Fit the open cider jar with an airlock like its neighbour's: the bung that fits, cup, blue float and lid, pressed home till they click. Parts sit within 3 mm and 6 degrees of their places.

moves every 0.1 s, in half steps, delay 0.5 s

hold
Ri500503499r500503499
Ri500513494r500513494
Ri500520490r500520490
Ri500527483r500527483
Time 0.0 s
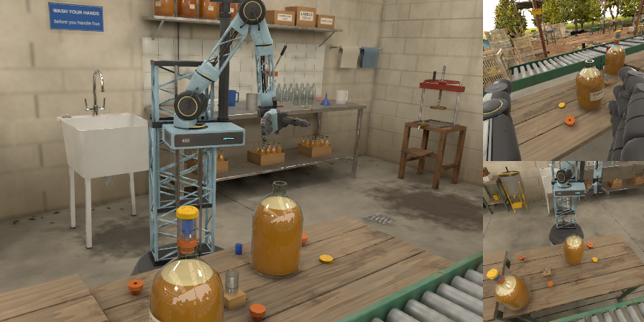C515 R550579691519506402403517482152t500408676i530590678m500590678r470590678e513462749

Ri500521485r500521485
Ri500513489r500513489
Ri500507494r500507494
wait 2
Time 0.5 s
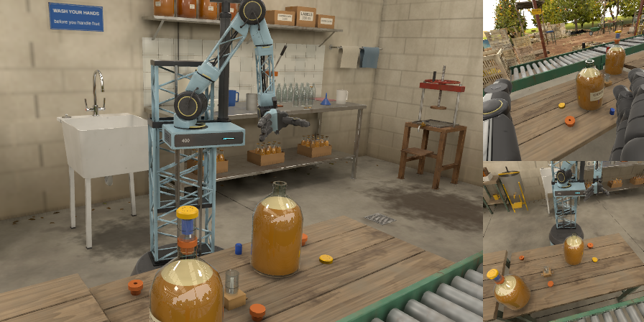C515 R550579691519506402403517482152t500407676i530610668m500590678r470610668e513462749

R505498487501498503500t500504500m500497500
R515494467507492505500t500507500m500493500
R528490442511486509500t500510500m500490500
R536486422516482513500t500510499m500490499
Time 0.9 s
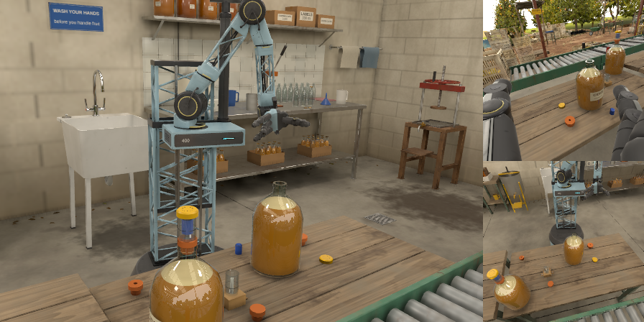C515 R550579691519506402403517482152t500407676i530624657m500590678r470624657e513462749

R546484409519478516500t500509499m500490499
R549484401521476517500t500508500m500490500
R550482399521474517500t500507500m500490500
R550482399523474518500t500506500m500489500
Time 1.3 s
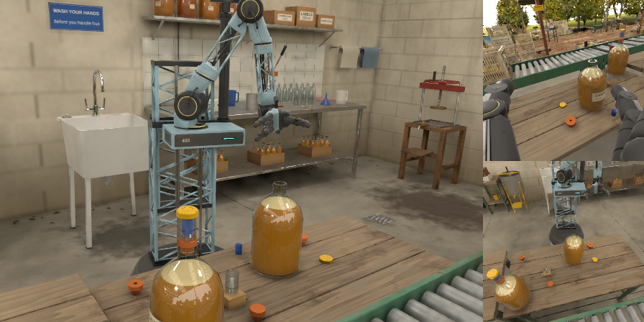C515 R554578684523511403404515478145t500415676i530625657m500583679r470625657e508459746

R540482395523474518500t500507500m500489500
R531482392523474518500t500507500m500489500
R515484389525478519500t500508499m500489500
R498486387525480519500t500509500m500489500
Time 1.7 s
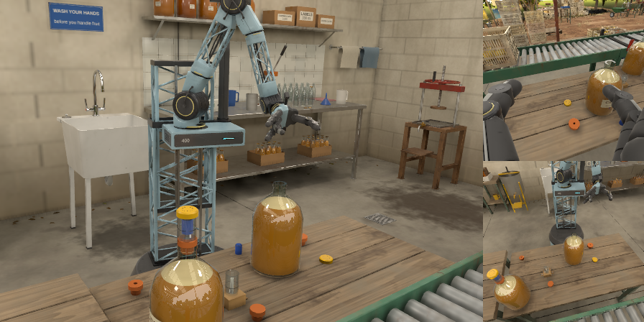C515 R564575664536527411407507465121t500425676i530625657m500570678r470625657e492452739

R478488390525484519500t500509500m500489500
R458492392526486517500t500509500m500495500
R441496401524490516500t500509500m500495500
R427498410520496515500t500509500
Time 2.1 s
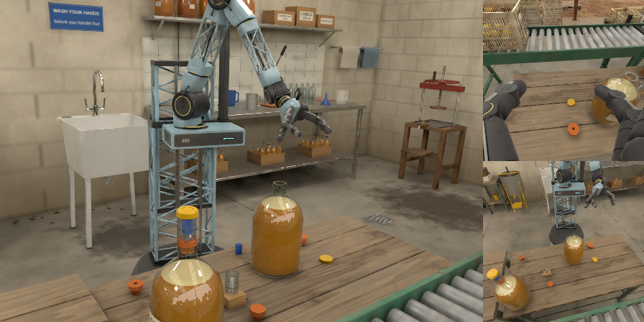C515 R571572641545546423413502451100t500433676i530625657m500556678r470625657e481449734

R420500420519498512500t500509500m500498500
R413502426517500511500t500500499m500498500
R404508429517502511500t500508499i500496503m500485498r500496503e495506474
R405512436515504510500t500501500i500500501m500499500r500500501e508508480
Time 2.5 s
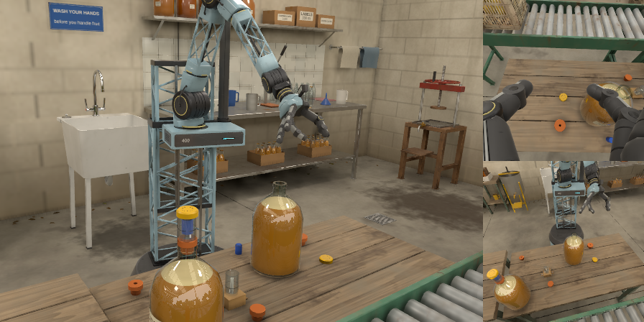C515 R563571619545563437418500442081t500443676i530625657m500547678r470625657e476449727

R412516440511506509500t500505500i500501499m500503500e507510473
R406524438510508508500e502512464
R407532443510508506500t500502500
R410536446510508506500
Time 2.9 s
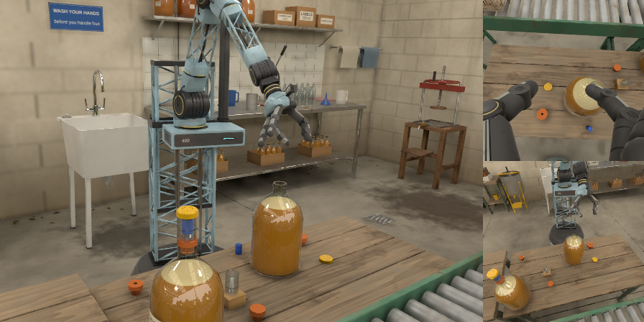C515 R545572603539575446418500442069t500449676i530624658m500541678r470624657e472450720

R411540449509510506500
R411546449507512505500
R411552453505514504500
R414556456503514503500
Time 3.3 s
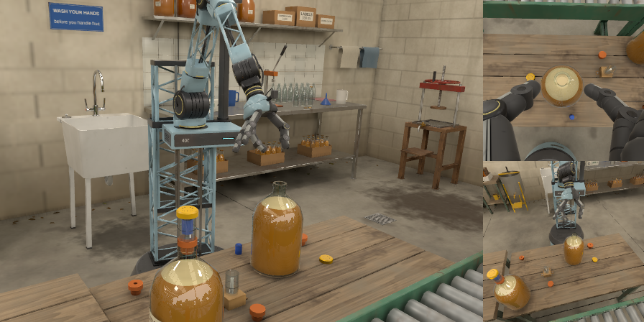C515 R525577591532581451416501446067t500453676i530625657m500543678r470624657e472453713

R416560457503514503500
R417564460501516503500
R420568463499516502500
R421570466500516500500
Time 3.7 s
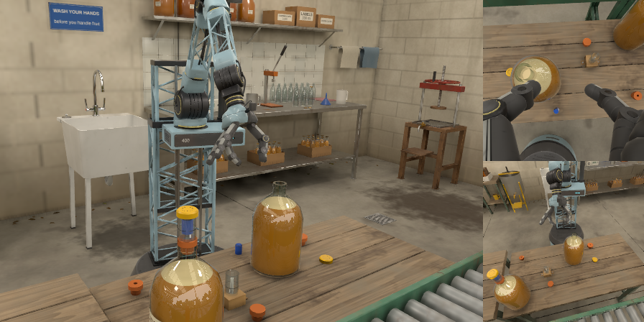C515 R506587580525585453412501453068t500453676i530625657m500544678r470624657e471457702

R423572467500518500500
R423574467497518501500
R425574467497518501500
R425576467498518499500
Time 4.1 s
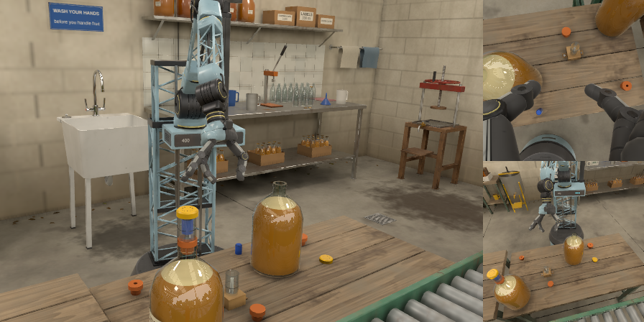C515 R488600571519586452407500463068t500453676i530625657m500544678r470624657e467463690

R427576468498516499500
R425574467498518499500
R423572467498518499500
R425576467498518499500
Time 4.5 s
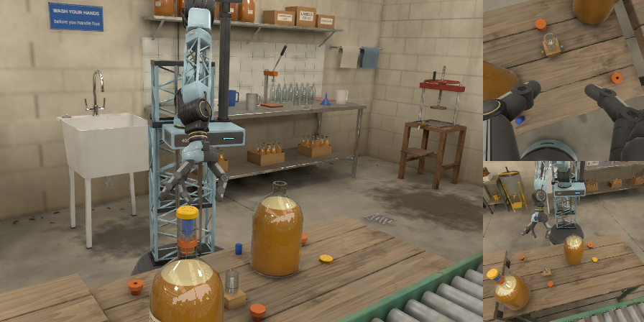C515 R471616564512586450403499475068t500453676i530625657m500544678r470624657e459472677

R425576467497516501500
R425574467497516501500
R427572468498518499500
R430570470498516499500
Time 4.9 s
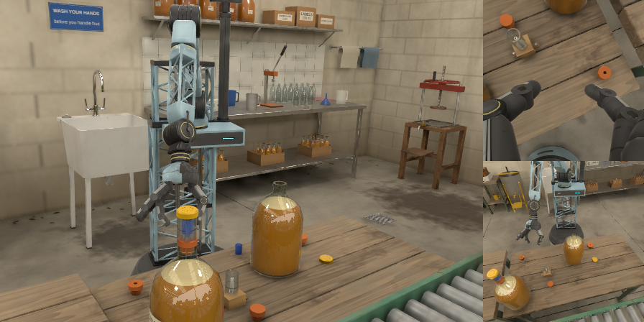C515 R455632557506585448401500488068t500453676i530625657m500544678r470624657e447483665

R441558474498514499500
R457542483497510501500
R476522490497506501500
R491508496
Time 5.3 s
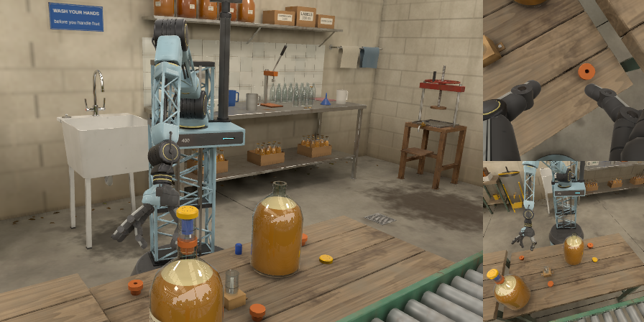C515 R439648550500585447400500500068t500453676i530625657m500544678r470624657e436496654

hold
hold
R499500497
R496512483t500501500m500499500
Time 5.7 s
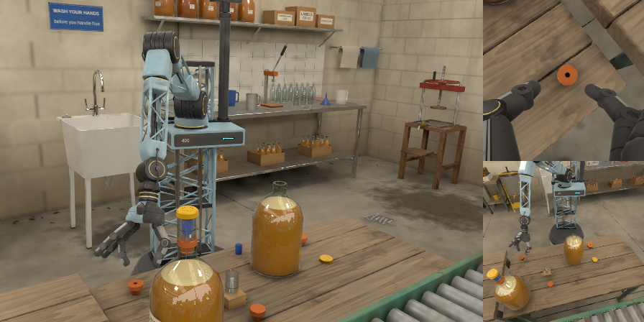C515 R429658546496584447400500508068t500453676i530625657m500544678r470624657e430505649

R495526470t500505500i500498502m500493500r500498502
R495542465t500501500i500500501m500499500r500501500
R494550472t500504500m500496500r500500501
R495546485t500501500m500502500r500501499
